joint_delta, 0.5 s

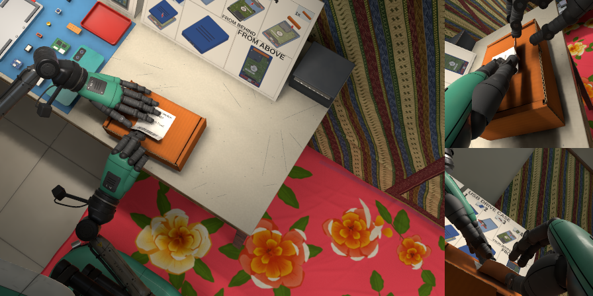R joints 26 8 -67 108 -74 -68 76, 483 91 99, 88 4 -47, 47 1 88, 15, tips 16 32 125, 24 62 125, 6 62 125, -10 40 66, -22 39 60. L joints 41 41 -21 93 85 -81 -47, 525 192 37, -2 -17 -99, -35 92 -15, 30, tips 55 -104 74, 27 -144 96, 4 -154 101, -17 -145 98, -40 -123 85. Torso joints 210. Base. Camera 312 -240 1237, 22 13 -97, 54 -84 1

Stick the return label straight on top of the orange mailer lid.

R488509494529500495488501t500500500i500500500m500500500r500500500l500500500 L512503492505492485518496t501500500i500500500m498508509r499504504l500500499 B500500500
